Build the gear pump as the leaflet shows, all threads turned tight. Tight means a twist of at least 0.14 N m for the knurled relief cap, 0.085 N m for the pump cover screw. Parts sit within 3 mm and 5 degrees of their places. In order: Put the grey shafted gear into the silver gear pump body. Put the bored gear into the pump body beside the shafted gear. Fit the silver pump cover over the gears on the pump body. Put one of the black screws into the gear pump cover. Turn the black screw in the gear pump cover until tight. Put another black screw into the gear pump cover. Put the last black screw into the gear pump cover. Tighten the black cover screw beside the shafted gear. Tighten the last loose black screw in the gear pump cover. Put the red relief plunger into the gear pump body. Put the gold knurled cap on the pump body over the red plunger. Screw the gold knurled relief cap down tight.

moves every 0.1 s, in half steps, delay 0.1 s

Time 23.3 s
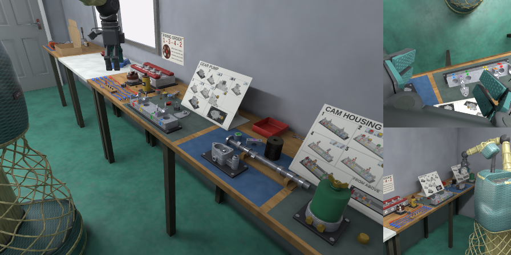C529 R422570499499600500488500599112e357466409

hold
B503500502
B512500508
B524500517
B535501526
R508504506 B544501533
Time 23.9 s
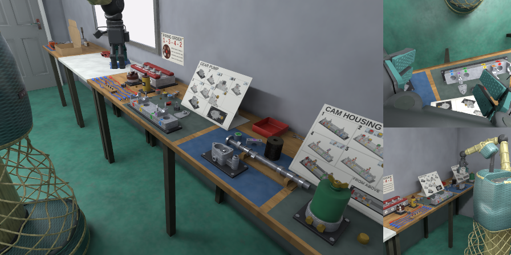C529 R428569505500600500484500599112e364466412

B552502537
R499500503 B558502541
B563502543
B564503545
B562503545
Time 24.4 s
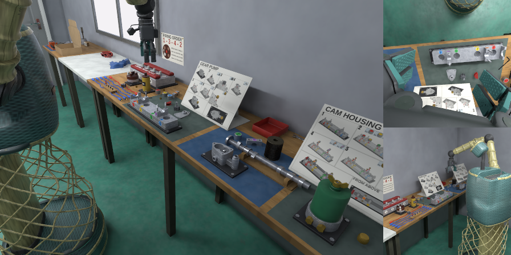C529 R454570536500600500470500595112e402466433

B559502540
B552502535
B545502532
B535501525
B524501516
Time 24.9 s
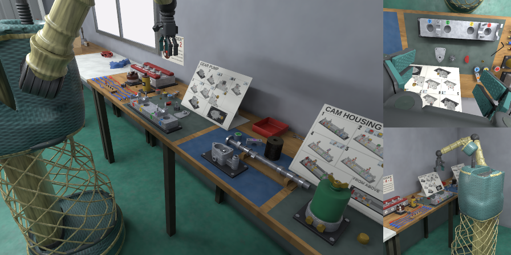C529 R473570569499600499456500590112e438466460

R496496495 B512500508
hold
hold
hold
hold
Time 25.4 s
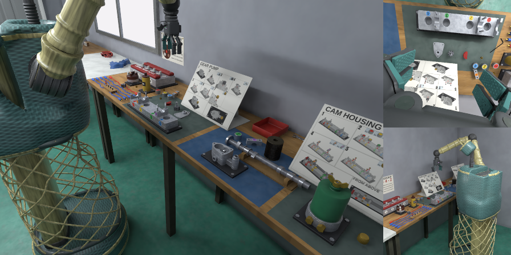C529 R476569573500600499455500589112e446466466

R501514504500500500460
R502528506500502500460
R507556515500502500460
R512582523500502500460e529522543
R513604527500504500460e537530555
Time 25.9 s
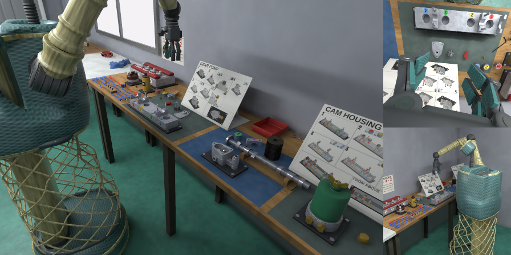C529 R477579575499600499456500590065e447467470

R514612525502504499470e537534562
R514616525502504499500e536538566
R515616527502504499500e536544570
R516618529502504499500e534548573
R513616527501504497500e532552572
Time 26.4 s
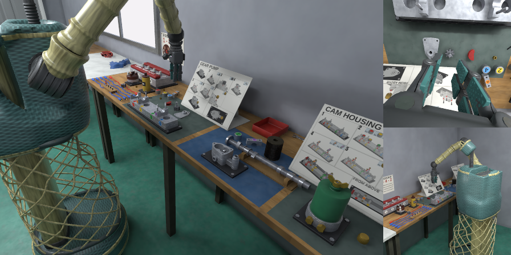C529 R481610582499600500459500591030e458478487

R512608523501504497500
R509596520502504499500
R507578515
R505562509502502499500e516532535
R501542504e511522522
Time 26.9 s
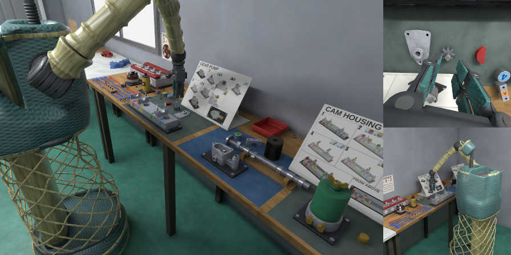C529 R484636587499600500462500592030e465491505

R500526500e504512513
Re500504506
hold
R498498501
hold
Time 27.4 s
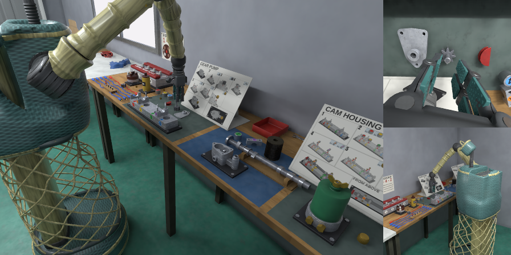C529 R484641588500600500462500593030e467494508

R500500500
R501504497
R503510495
R503524495
R502532499
R500530500e509518514
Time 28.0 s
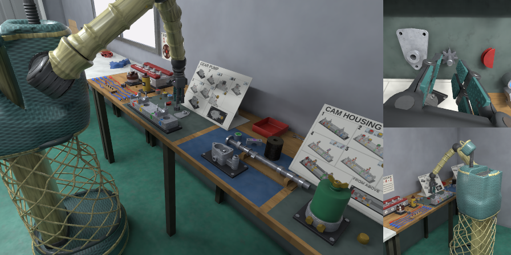C529 R484644587500600500462499593030e467495509

R498518501e505512509
R500508500e501506504
Re501502502
hold
hold
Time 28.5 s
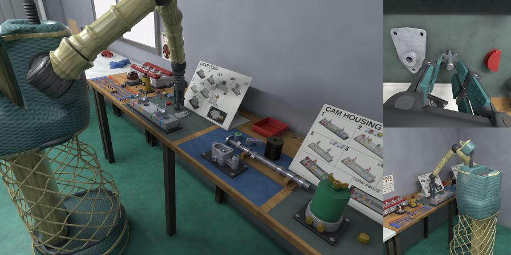C529 R485648587500600500462500593030e469498511

R498500501500500500470
hold
hold
hold
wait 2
R500488500
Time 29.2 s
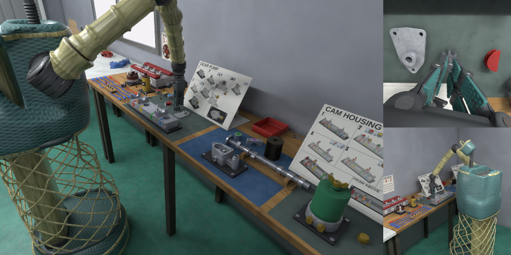C529 R484648587500600500462500593011e469498511

R500474500500502500500
R501450497500504500500
R500432494498506501500e485464467
R503430489498508501500e487464460
R508440480500508500500e488468458
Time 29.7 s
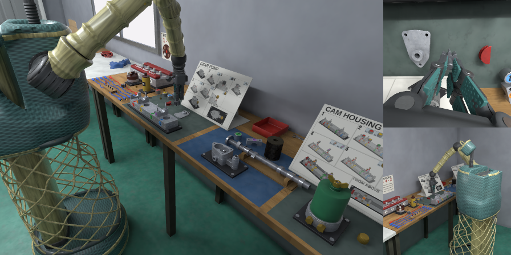C529 R485636586500600500465500594011e466492507

R513452470500508500500e489472455
R517458461500510500500e493476454
R520466453500510500500e495478451
R524478444500510500500e498482448
R529486429498512501500e500486443
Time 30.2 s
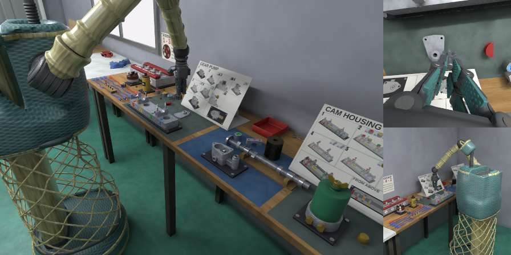C529 R489625576500600501474500596011e463485494

R536492417498514501500e502488436
R542496402500516500500e501490426
R546498390500518500500e500492418
R548498383500518500500e500494416
R549498385498518501500e498496417
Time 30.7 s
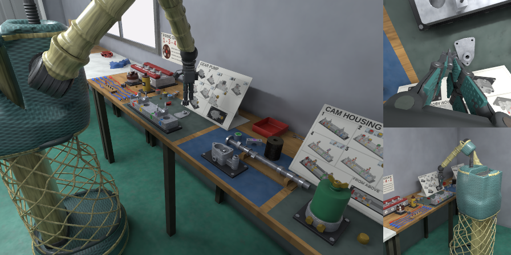C529 R500624550500600501488499599011e464482475

R549500385497518499500e495500420
R550500384497518499500e492500418
R550498384500520500500e492502418
R550498384500520500500e491504421
R550498384497518499500e489508422
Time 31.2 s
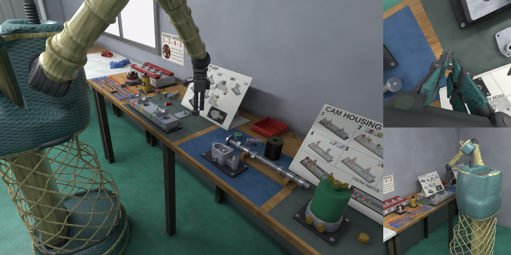C529 R513624519499600501506499600011e462482451

R549498385497518499500e488510426
R549496385497518499500e485510429
R548496383498518501500e486514431
R550498384498518501500e486516433
R549500387497518499500e488518439
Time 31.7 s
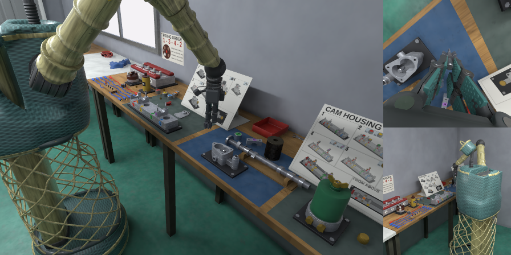C529 R526624487499600501523499597011e459485429

R545502399499516498500
R537506414499514498500
R529510436497510499500
R520516458497506499500e506516485
R508518480498504501500e510514492
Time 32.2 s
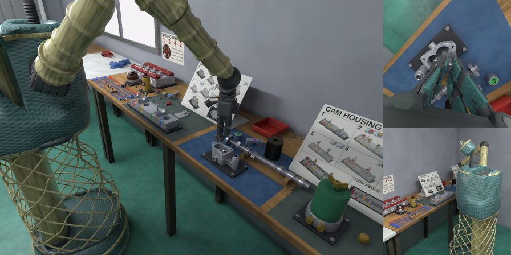C529 R536627464500600500535500594011e457490416

R502518493e509510501
Re505504503
R499502503
hold
hold
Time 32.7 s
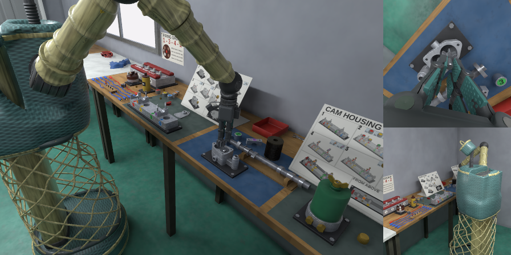C529 R536630462500600500536500593011e459493415

hold
hold
R499496503
hold
R499496503
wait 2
R494498500
R489498499
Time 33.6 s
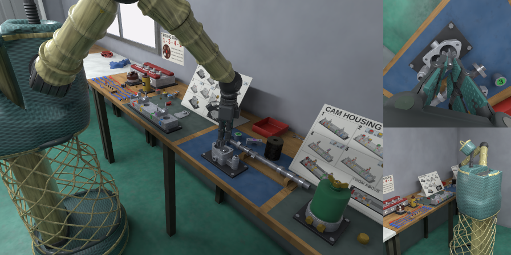C529 R536630462500600500536500593011e459493415

R491500499
R494502500
hold
R499500503
hold
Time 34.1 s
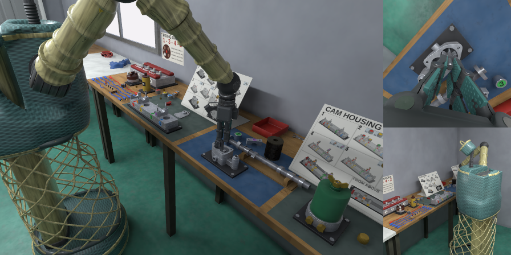C529 R535630462500600500536500593011e458492415

hold
hold
R498500501501502497500
hold
R498502501
R499504503
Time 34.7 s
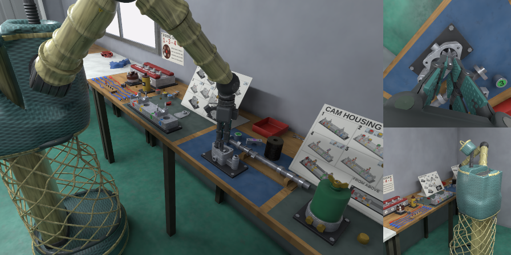C529 R535631462501600501537499593011e458492415

R499506503
R500504500
R500502500
hold
hold
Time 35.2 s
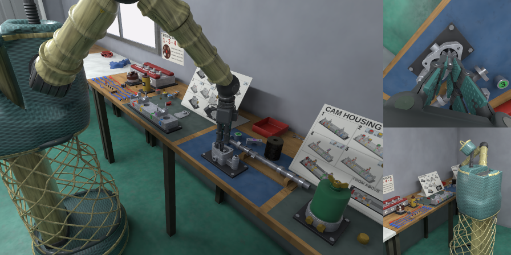C529 R535633462501600500537499593011e459493416

hold
R498504501
R498510501
R499516503
R499516503
R498516501
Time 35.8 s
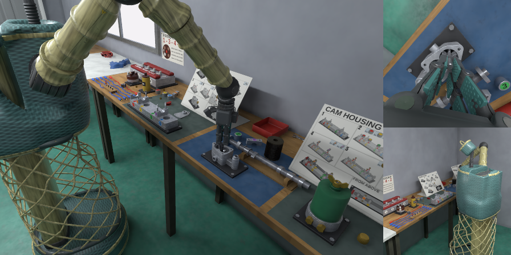C529 R535635462501600500537499593011e460494417

R498512501e507512496
Re504510492
R500500500
hold
hold
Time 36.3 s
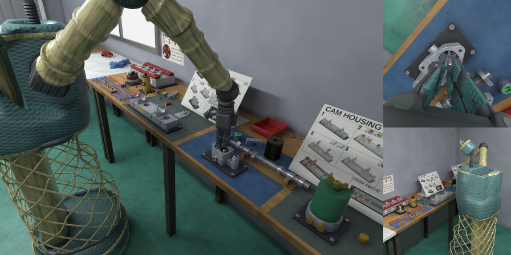C529 R535638462501600500537499593011e462495416

R498500501500500500513
hold
hold
hold
hold
hold
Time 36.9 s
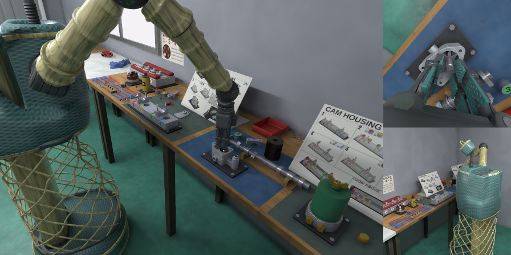C529 R535638462501600500537499593024e462496416

R501486502500500500523
R501470502
R498446501500508500500
R496424501500518500500
R499400503500538500500e451444512
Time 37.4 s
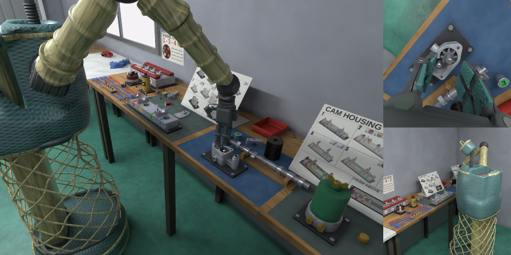C529 R535630462501600501541499591047e459492416

R498390501500558500500e447436524
R498396501500562500500e449438531
R498408501499556503500e457446535
R500426500499546503500e466458530
R501444502500534500500
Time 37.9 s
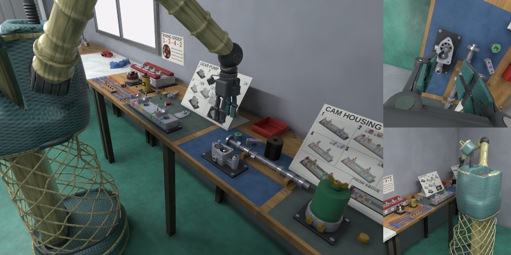C529 R535603462501600500579499561047e445477422

R500462500500524500500
R500476500500514500500
R501488502500506500500
hold
hold
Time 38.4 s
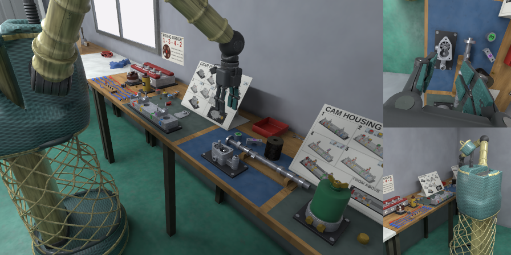C529 R535596462501600500588499548047e440471426

hold
hold
R499500503 B500500502
B498500508
B495500518
B492500529
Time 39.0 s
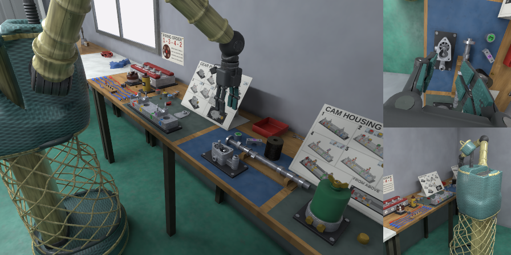C529 R535596464501600500587499549047e441471427

R497496505 B490500538
R498498507 B488499546
B485499554
B483499561
R498496501 B482499567
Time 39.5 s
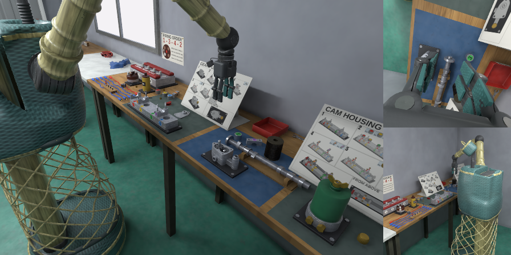C529 R535596494501600500579499562047e448471443

R499496503 B481499572
B479499577
R499500503 B479498579
B478498581
B478498579
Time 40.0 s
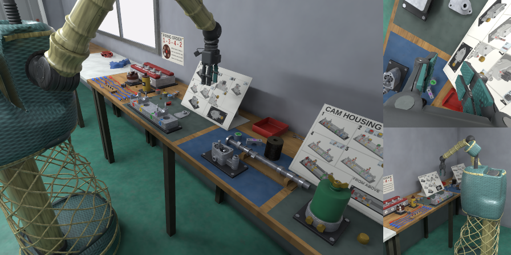C529 R522596545501600501559499581047e453471472

B479498577
B480498575
B481498572
B482499567
B483499561
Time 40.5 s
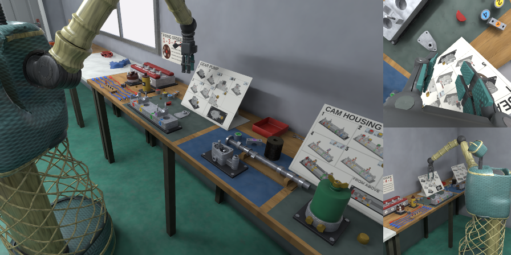C529 R494596593501600501533499595047e449471503

B485499556
R499498498 B488499548
B490499538
R501500497 B492499529
B495499520
